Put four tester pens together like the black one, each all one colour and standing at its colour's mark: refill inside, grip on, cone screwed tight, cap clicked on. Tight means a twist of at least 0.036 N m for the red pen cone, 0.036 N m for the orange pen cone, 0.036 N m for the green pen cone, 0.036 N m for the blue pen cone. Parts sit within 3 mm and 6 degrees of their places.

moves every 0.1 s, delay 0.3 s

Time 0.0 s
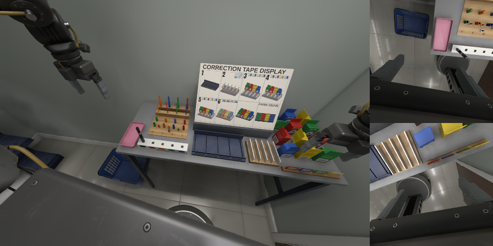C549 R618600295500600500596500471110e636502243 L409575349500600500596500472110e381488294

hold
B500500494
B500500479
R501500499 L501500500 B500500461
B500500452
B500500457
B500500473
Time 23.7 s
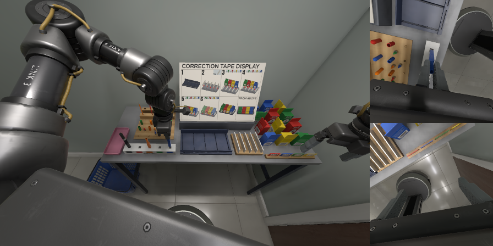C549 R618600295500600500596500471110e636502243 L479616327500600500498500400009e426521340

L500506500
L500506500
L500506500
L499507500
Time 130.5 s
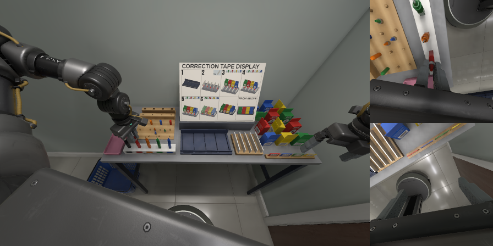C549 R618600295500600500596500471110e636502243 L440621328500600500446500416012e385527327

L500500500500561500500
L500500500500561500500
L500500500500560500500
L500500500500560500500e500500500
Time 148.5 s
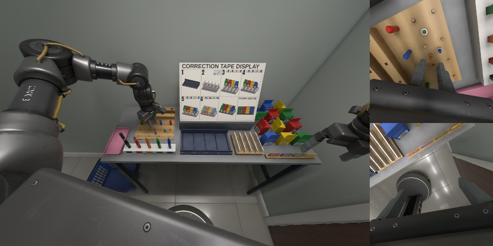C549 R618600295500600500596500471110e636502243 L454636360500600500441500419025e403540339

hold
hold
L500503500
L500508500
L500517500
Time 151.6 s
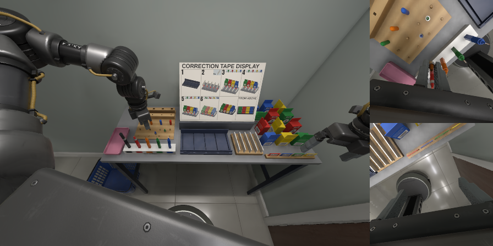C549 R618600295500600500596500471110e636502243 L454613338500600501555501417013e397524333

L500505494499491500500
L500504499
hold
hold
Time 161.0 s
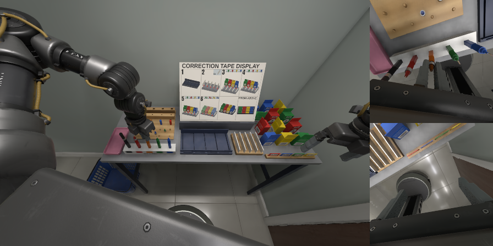C549 R618599295500600500596500471110e636502242 L454621327500600500585500448012e400524334

L500500500500559500500e499499500
L500500500500560500500
L499500500500560500500
L499500500500560499500e498501499
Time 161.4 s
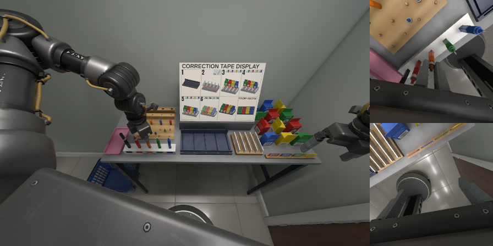C549 R618600295500600500596500471110e636502243 L454621327500600500550500413012e400525335

L500500500500560499500
L500500500501561500500
L500500499501560500500
L500500500500560500500e500501500
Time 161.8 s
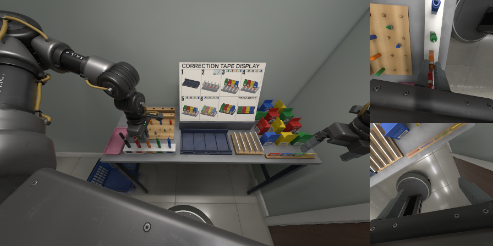C549 R618600295500600500596500471110e636502242 L453621327500600500471500404012e399525334

L500500500500560500500
L500500500500561500500
L500500500500560500500e500501501
L500500500500560500500
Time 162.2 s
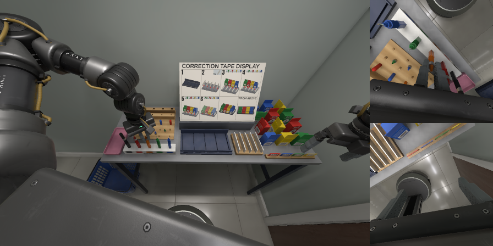C549 R618600295500600500596500471110e636502243 L453621327500600500410500457012e399526334

L500500500500560500500
L500500500500560500500e499501500
L500500500500560500500
L500500500500560500500
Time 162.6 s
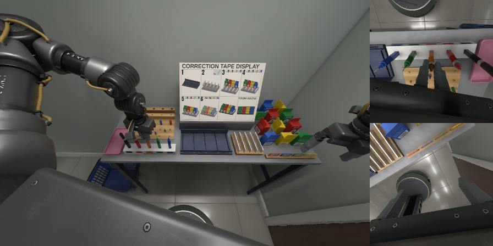C549 R618600295500600500596500471110e636502243 L454621327500600500407500538012e399527335

L500500500500560500500e499502501
L500500500500560500500
L500500500500560500500e499498500
L500500500500561500500
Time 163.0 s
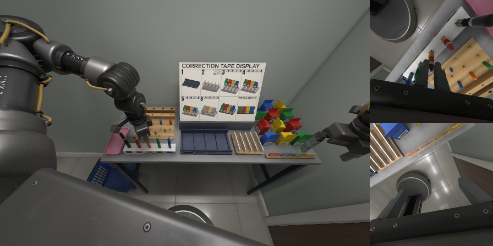C549 R618600295500600500596500471110e636502243 L454621327500600500465500593012e399527335

L500500500500560500500
L500500500500560500500
L500500500500560499500e498501499
L500500500500561499500
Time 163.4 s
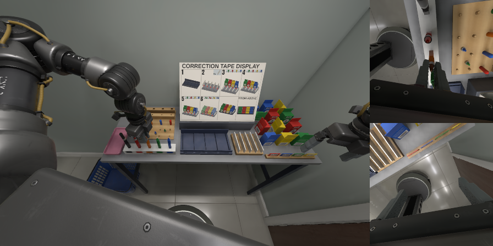C549 R618600295500600500596500471110e636502243 L454621327500600500545500589012e399528335

L500500500500557500510
L500500500500538500509
hold
hold
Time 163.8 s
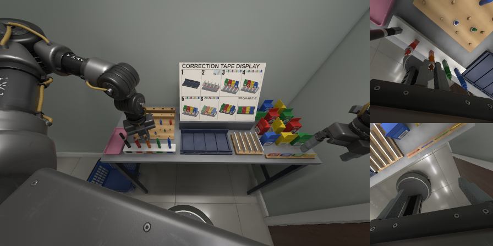C549 R618600295500600500596500471110e636502243 L454621327500600500596500528012e398529335

hold
hold
hold
hold
L500500500500477500500e502497500
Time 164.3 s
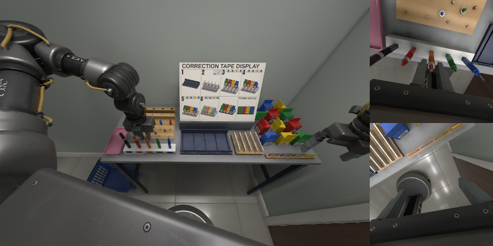C549 R618600295500600500596500471110e636502243 L454621327500600500600500495021e398529335

L500500500500454500500
L500500500500441500500
L500500500500440500500e501497499
L500500500500440500500
L500499500500440500500
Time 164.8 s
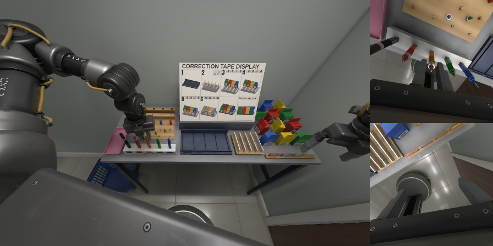C549 R618600295500600500596500471110e636502243 L454622327500600500597500523021e398529335

L500499499500440500500
L500500499500440500500e501497500
L500500500500440500500
L500500500500439500500
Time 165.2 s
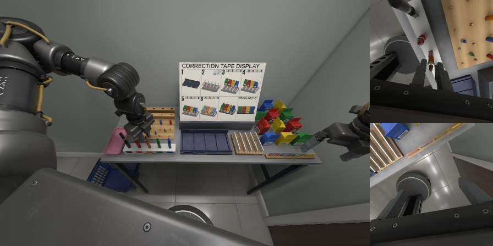C549 R618600295500600500596500471110e636502242 L454621327500600500549500587021e398528335

L500500500500440500500e501498500
L500500500500440500500
L500500500500440500500
L500500499500440500500e501497499
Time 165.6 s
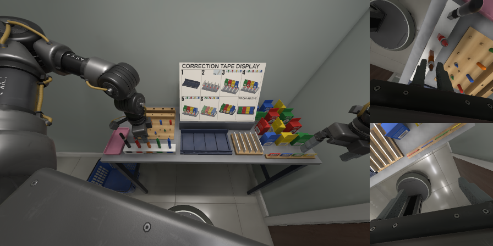C549 R618600295500600500596500471110e636502243 L454621327500600500469500595021e399528335

L500500500500440500500
L500499500500440500500
L500500500500440500500
L499500500500440500500e502497500
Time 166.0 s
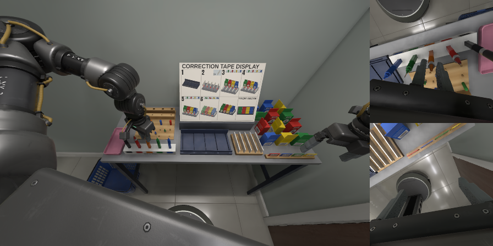C549 R618600295500600500596500471110e636502243 L454621327500600500409500541021e399527335

L499500500500440500500
L500499500500440500500
L501500499499439500500e501499500
L500500500500440500500
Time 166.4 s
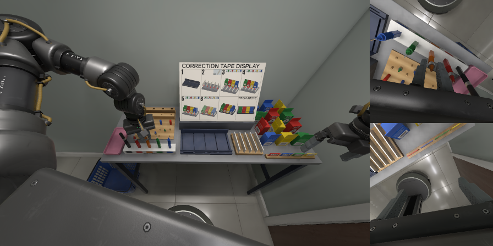C549 R618600295500600500596500471110e636502243 L454621327500600500408500461021e399526335

L500500500500440500500
L500500500500440500500e501499500
L500500500500440500500
L500500500500440500500e501495499
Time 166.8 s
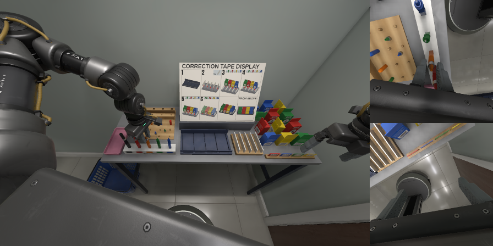C549 R618600295500600500596500471110e636502243 L454621327500600500467500406021e399526334

L500500499500440500500
L500500500500444500500
L500499500500463500500
L500500500500484500500
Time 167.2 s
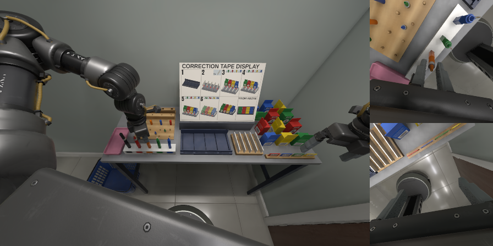C549 R618600295500600500596500471110e636502243 L454621327500600500547500412021e400525334

hold
L500500500500500500479
hold
hold
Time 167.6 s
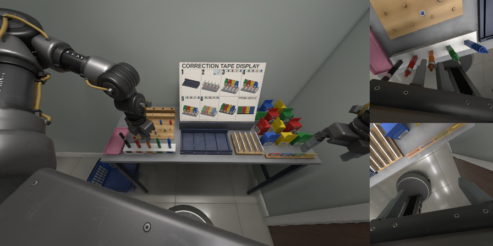C549 R618599295500600500596500471110e636501242 L454621327500600500585500448021e400524334

hold
hold
hold
hold
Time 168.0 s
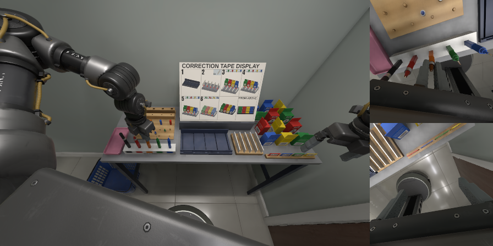C549 R618599295500600500596500471110e636502242 L454621327500600500586500448012e400524334

hold
L500500500500523500500
L500500500500546500500e499500500
L500500500500559500500
L500500500500560500500e499500500
L500500500500561500500
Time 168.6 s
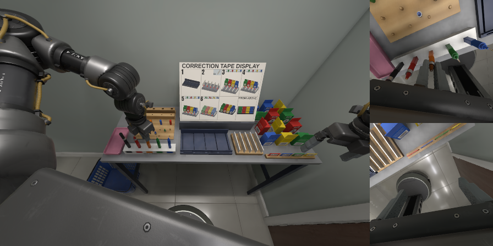C549 R618599295500600500596500471110e636502243 L454621327500600500574500433012e400525334

L499500500500561500500
L499500500500560500500e499500500
L500500500500560500500
L500500500500560500500
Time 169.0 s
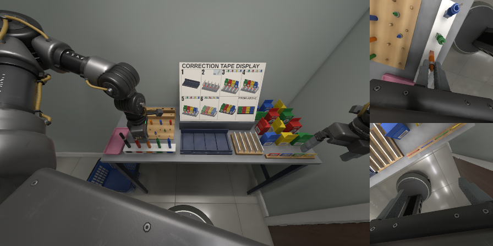C549 R618599295500600500596500471110e636502243 L454621327500600500500500400012e399525334

L500500500500560500500e500500500
L500500500501561500500
L500500500501560500500
L500500500500560500500
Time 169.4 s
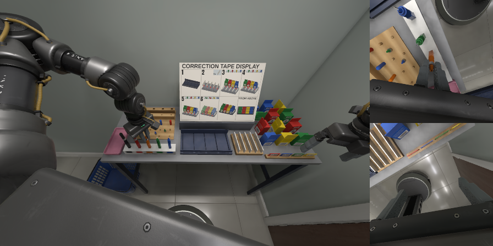C549 R618600295500600500596500471110e636502243 L454621327500600499427500431012e399526335

L500500500500560500500e499502501
L500500500500561500500
L500500500500560500500e500498500
L500500500500560500500
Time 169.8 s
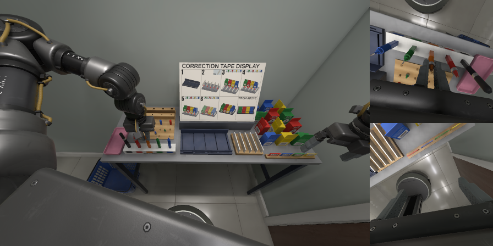C549 R618600295500600500596500471110e636502243 L454621327500600500400500507012e399527335

L500500500500560500500
L500500500500560499500
L500500500500560499500e498502500
L500500500500560499500
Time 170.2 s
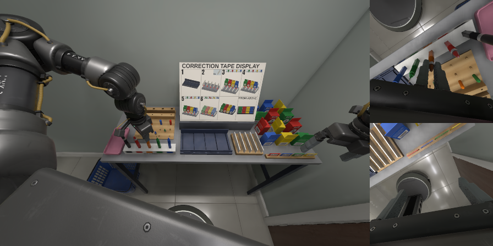C549 R618600295500600500596500471110e636502243 L454621327499600500438500579012e399527335

L500500500500561500500e500499500
L500500500500561500500
L500500500500560500500
L500500500500560500500e499502501
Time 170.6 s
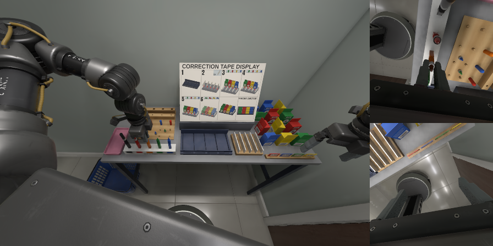C549 R618600295500600500596500471110e636502243 L454622327500600500516500599012e399528335

L500500500500560500500
L500500500500561500500e500499500
L500500500500556500510
L500500500500537500509
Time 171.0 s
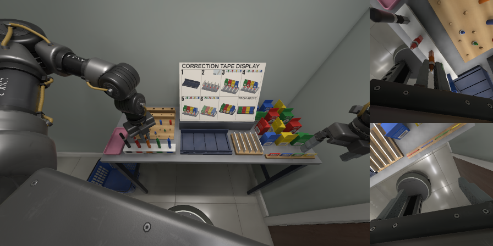C549 R618600295500600500596500471110e636502243 L454622327500600500584500555012e398529335

L500500500500515500500
L500500500500503500500
hold
hold
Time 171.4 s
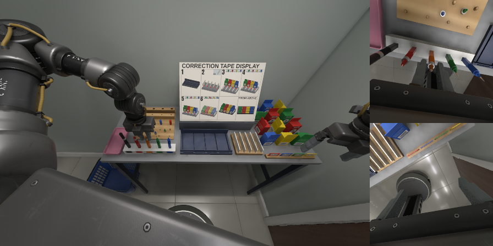C549 R618599295500600500596500471110e636502243 L454621327500600500600500494021e398529335

L500500500500478500500
L500500500500457500500e500498500
L499500500500446500500
L500500500500445500500
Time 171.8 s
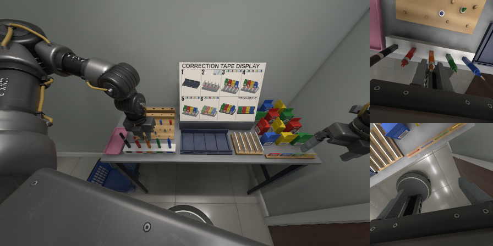C549 R618599295500600500596500471110e636501242 L454621327500600500600500495021e398529335

L500500500500444500500e500499500
L500500500500445500500
L500500500500444500500e501496499
L500500499500445500500
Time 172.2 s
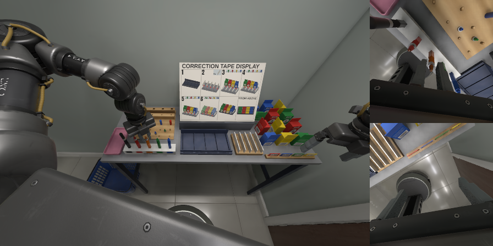C549 R618600295500600500596500471110e636502243 L454622327500600500578500563021e398529335

L500499499500444500500
L500500499500444500500
L499500500500445500500e501496499
L499500500500445500500
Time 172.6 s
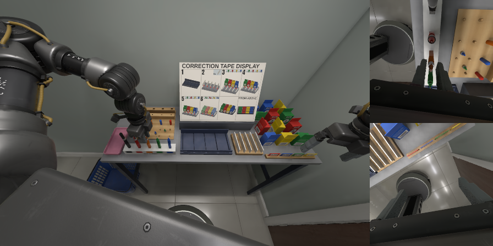C549 R618600295500600500596500471110e636502243 L454621327500600500513500599021e399528335

L500499500500445500500
L500500500500444500500
L500500500500445500500e502499500
L500500500500448500500
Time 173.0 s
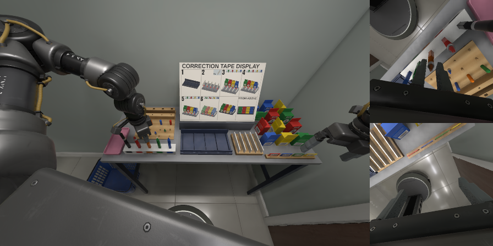C549 R618600295500600500596500471110e636502243 L453621327500600500441500581021e399527335

L500500500500466500500
L500500500500485501500
hold
L500500500500500500479
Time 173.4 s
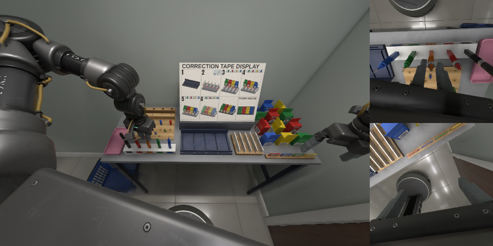C549 R618600295500600500596500471110e636502243 L454622327500600500402500521021e399527335

hold
hold
hold
hold
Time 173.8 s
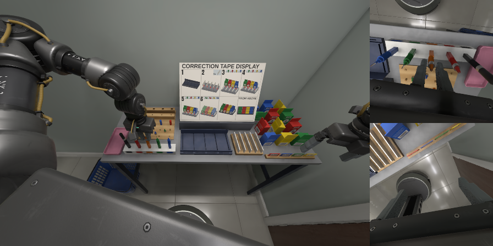C549 R618600295500600500596500471110e636502243 L453622327500600500401500515014e399527335

hold
L500500499500522500500
L500500499500543500500e501499500
L500500500500555500500
L500500500500556500500
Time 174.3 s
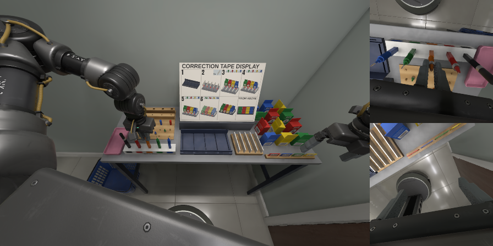C549 R618600295500600500596500471110e636502243 L453622327500600500401500517013e399527335

L500500500500556500500
L500500500500556500500e501500500
L500500500500556500500
L500500500500556500500
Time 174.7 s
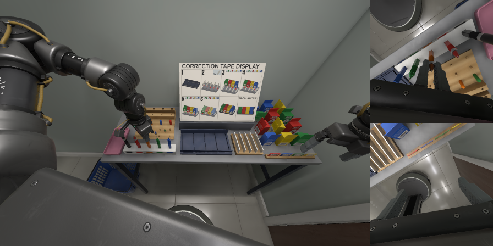C549 R618600295500600500596500471110e636502243 L453622327500600500439500579013e399528335

L500500500500556500500e500501500
L500500500500556500500
L500500500500556500500
L500500500500554500500
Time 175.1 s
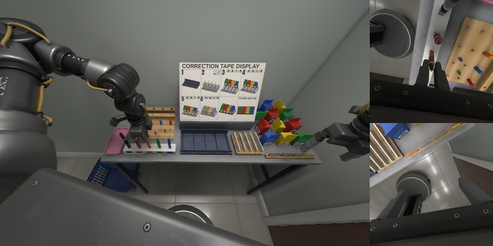C549 R618600295500600500596500471110e636502243 L454622327500600500511500599013e398528335

L500500500500541500500e500499500
L500500500500526500500
L500500500500517500500
L500500500500514500500
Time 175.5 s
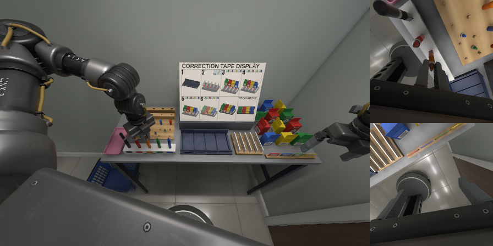C549 R618600295500600500596500471110e636502243 L454621327500600500575500566013e398529335

L500500500500509500500
hold
hold
hold
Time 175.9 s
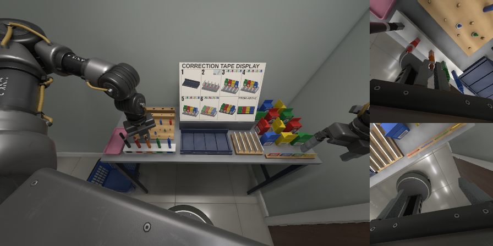C549 R618600295500600500596500471110e636502243 L454621327500600500589500546013e398529335

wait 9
L500500500500501500512
hold
hold
hold
